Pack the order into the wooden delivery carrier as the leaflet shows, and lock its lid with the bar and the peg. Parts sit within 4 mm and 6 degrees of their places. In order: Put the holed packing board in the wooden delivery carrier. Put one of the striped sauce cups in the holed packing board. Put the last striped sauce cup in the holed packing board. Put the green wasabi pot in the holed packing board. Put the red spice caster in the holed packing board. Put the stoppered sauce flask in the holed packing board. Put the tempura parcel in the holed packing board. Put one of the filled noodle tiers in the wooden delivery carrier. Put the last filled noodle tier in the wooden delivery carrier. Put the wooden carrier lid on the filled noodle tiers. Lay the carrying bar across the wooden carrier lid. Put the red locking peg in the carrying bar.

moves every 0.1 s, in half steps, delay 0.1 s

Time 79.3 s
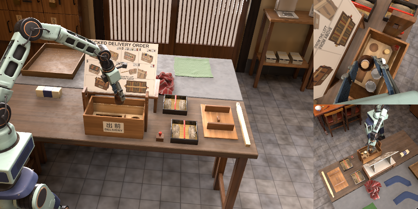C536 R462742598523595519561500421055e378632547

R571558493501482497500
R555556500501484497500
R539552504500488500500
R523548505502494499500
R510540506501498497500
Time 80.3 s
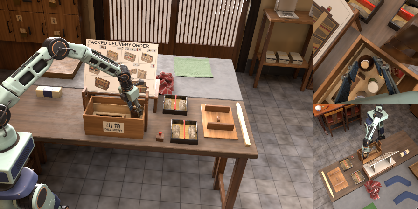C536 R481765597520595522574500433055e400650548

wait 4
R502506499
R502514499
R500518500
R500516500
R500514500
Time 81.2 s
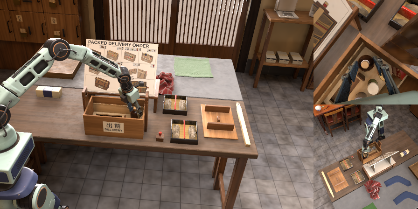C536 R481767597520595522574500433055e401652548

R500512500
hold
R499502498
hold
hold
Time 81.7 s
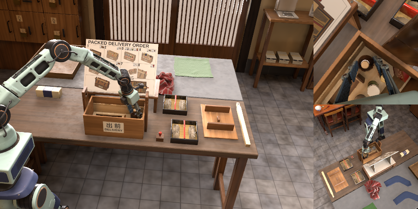C536 R481770597520595522574500433055e402653548

R500506500
R500514500
R500516500
R500512500
R500508500
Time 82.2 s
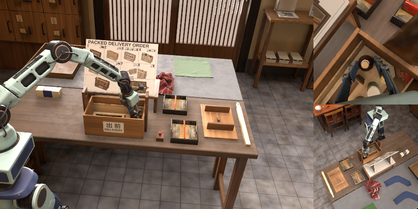C536 R481773597520595522574500433055e403654549

R500506500
hold
R499500498500498500510
R499500498500498500507
hold
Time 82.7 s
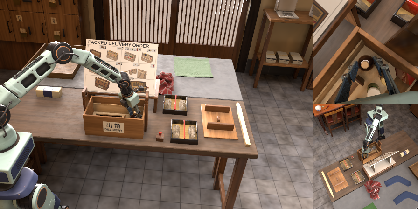C536 R481774597520595523574500433056e403655549

hold
hold
hold
R498478496
R496454493
R494432489
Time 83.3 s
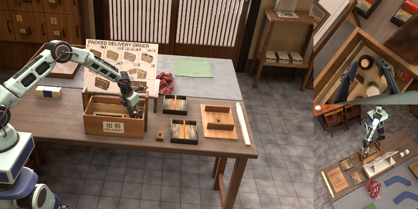C536 R481771596520595523575500433062e403654548

R493428488
R482434492501496502500e471454489
R466446496499492503500e467456490
R443450504498486501500
R424454512500478500512
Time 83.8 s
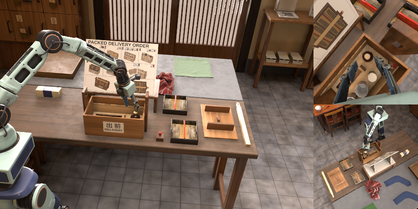C536 R475754594519595524577500437062e396641544

R410462527500474500500
R404472537500472500500
R401482547500468500500
R402486549498468501500
R402488549499468503500
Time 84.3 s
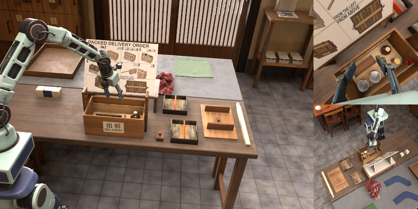C536 R450745603513595528591500459074e384628540

R401492547501468502500
R397494540501466502500
R393496533501466502500
R392498527501464502500
R390500519500462500500
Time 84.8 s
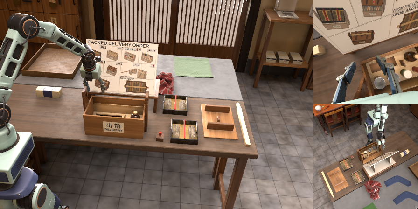C536 R422743614503595531599500490074e375623539

R392502516500462500500
R390504515501462502500e473490497
R394504515501464502500e475494500
R392506516501462502500
R394508515501462502500
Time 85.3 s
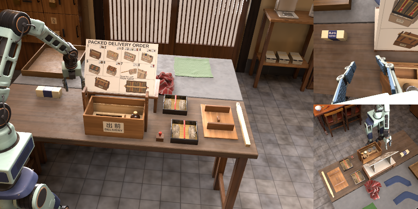C536 R392744619492595531597500525074e368620537

R395508516501464502500
R396510518500462500500
R396512518500462500500
R398512517499462503500
R398510517499462503500
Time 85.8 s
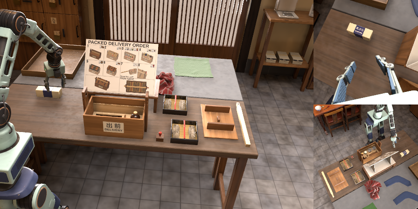C536 R363747623481595527582500557074e363621540

R399510519501462502500
R396510518501462502500
R398510517501464502500
R398510517503462501500
R398510517501462502500
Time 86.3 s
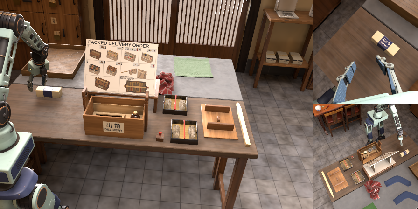C536 R335749628472594518557501582074e358626547

R399510516500462500500e464530534
R400510518500462500500e461532533
R400510518501464502500e464536534
R408510519501466502500
R415508515501468502500
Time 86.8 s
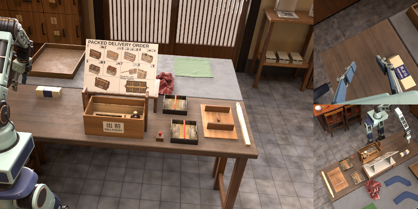C536 R308752633467594507524501597074e349634556

R433506511501476502500
R452504508503482501500
R473502505
R492500502501498502500
hold
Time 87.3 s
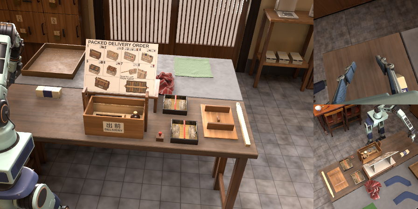C536 R295753635466594502507500600074e342642562

hold
hold
B502497500
R500500500 B505492500
B508486500
B512480500
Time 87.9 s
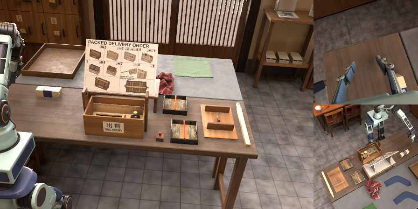C536 R296753636465594503507500600074e344642563

B515476501
B517472501
B519469500
B521466500
B522465501
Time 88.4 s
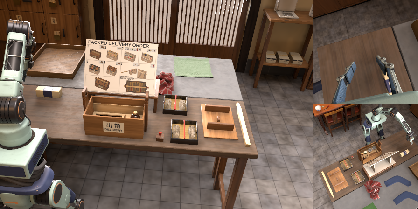C536 R310753643465594502507500600074e358642570

B522465501
B522464501
B521465500
B519468500
B518471500
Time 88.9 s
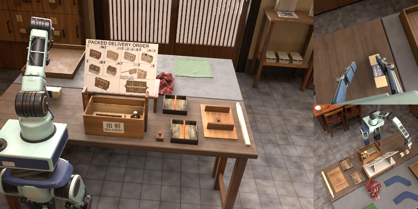C536 R330753654465594502507500600074e378642580

B515475501
B513479501
B510484500
B506490500
B502496500
